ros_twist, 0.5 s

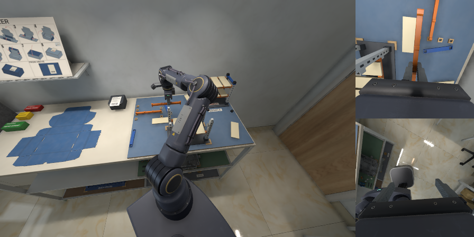R 390 -296 397, 0 0 -100, 0 -100 0, 110. L 354 609 168, 0 1 -100, 50 87 0, 11. Base. Head 53 49. Camera 20 63 725, 40 53 -75, 80 -61 0

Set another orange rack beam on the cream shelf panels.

right_twist: {linear: {x: 0.000, y: -0.001, z: 0.000}, angular: {x: 0.00, y: 0.00, z: 0.00}}
right_gripper: {position: 0.110}
left_twist: {linear: {x: 0.087, y: -0.205, z: 0.115}, angular: {x: 0.00, y: 0.00, z: 0.00}}
left_gripper: {position: 0.000}
cmd_vel: {linear: {x: 0.000, y: 0.000}, angular: {z: 0.000}}
head: {pan: 0.00, tilt: 0.00}
